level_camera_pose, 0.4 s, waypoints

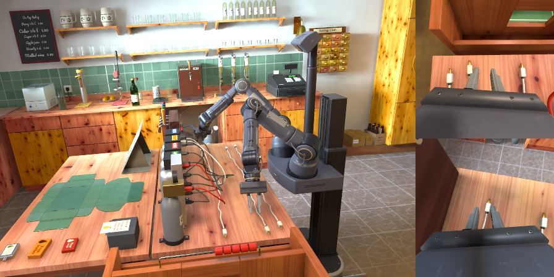R -90 724 2045, -22 82 53, 92 0 39, 25. L 163 729 1129, 1 82 -57, -100 1 -1, 25. Base. Camera 823, -2 33 94, 100 5 0
R478681761478582553592500539025 L541682532501582443400501499025 B500500500

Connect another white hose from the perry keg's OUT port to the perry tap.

R478694766493582557599500513025 L507694529507582443401500489025
